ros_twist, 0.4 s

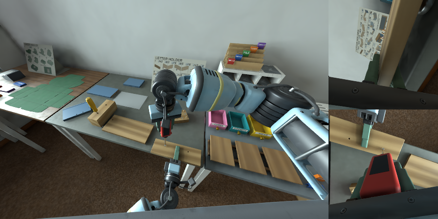R 460 -23 963, 0 -1 -100, -19 98 -1, 42. L 437 -87 795, 95 -30 1, 0 -1 -100, 16. Base. Head -3 45. Camera 181 -4 1345, 71 -4 -70, -5 -100 0

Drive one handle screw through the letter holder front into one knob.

right_twist: {linear: {x: 0.000, y: 0.000, z: 0.000}, angular: {x: 0.00, y: 0.00, z: 0.00}}
right_gripper: {position: 0.032}
left_twist: {linear: {x: 0.000, y: 0.000, z: 0.000}, angular: {x: 0.00, y: 0.00, z: 0.00}}
left_gripper: {position: 0.000}
cmd_vel: {linear: {x: 0.000, y: 0.000}, angular: {z: 0.000}}
head: {pan: 0.00, tilt: 0.00}
